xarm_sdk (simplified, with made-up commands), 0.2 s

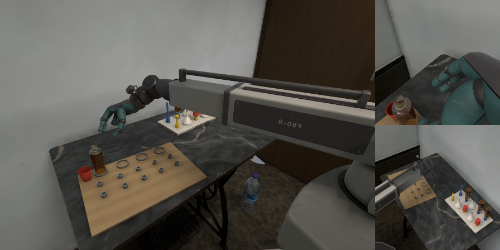R 646 475 151, -36 53 -76, 83 55 -1, 51, tips 15 14 122, 23 80 123, 7 80 122, -8 31 78, -18 32 70. Base. Camera -5 488 499, 78 -40 -48, -45 -89 1
arm.set_servo_cartesian([646.5, 474.7, 150.7, -179.2, -40.3, 122.9])
arm.set_gripper_position(466)
arm.move_thumb(14.7, 14.2, 121.7)
arm.move_index(23.3, 80.3, 123.0)
arm.move_middle(6.7, 80.2, 122.5)
arm.move_ring(-8.3, 31.2, 78.5)
arm.move_little(-17.9, 32.3, 70.0)
base.move(0.0, 0.0, 0.0)

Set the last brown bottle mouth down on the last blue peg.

arm.set_servo_cartesian([635.7, 492.0, 146.8, -180.1, -44.2, 123.9])
arm.set_gripper_position(467)
arm.move_thumb(14.8, 13.8, 121.8)
arm.move_middle(6.7, 80.1, 122.5)
arm.move_ring(-8.3, 31.0, 78.0)
arm.move_little(-17.7, 32.5, 70.6)
base.move(-0.1, 0.0, 0.0)
